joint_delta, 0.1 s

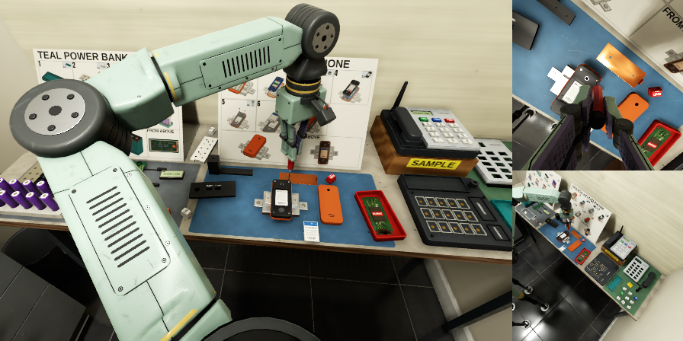R joints -50 110 77 105 67 97 86, 682 -52 948, 0 0 -100, 58 -82 0, 13. Torso joints 589. Base. Head 4 45. Camera 237 5 1321, 70 5 -71, 6 -100 0

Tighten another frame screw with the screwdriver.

R495518512498484485213487 T499 B500500500
